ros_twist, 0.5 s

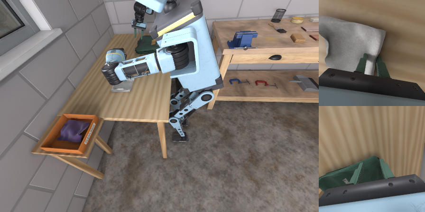R 407 -327 991, 25 1 -97, 97 1 25, 44. L 475 14 814, 3 9 -100, 0 -100 -9, 27. Base. Camera 49 820 1481, 14 -62 -77, -99 -12 -8

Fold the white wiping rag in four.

right_twist: {linear: {x: 0.000, y: 0.000, z: 0.000}, angular: {x: 0.00, y: 0.00, z: 0.00}}
right_gripper: {position: 0.045}
left_twist: {linear: {x: 0.001, y: 0.014, z: 0.000}, angular: {x: -0.01, y: -0.01, z: 0.00}}
left_gripper: {position: 0.007}
cmd_vel: {linear: {x: 0.000, y: 0.000}, angular: {z: 0.000}}
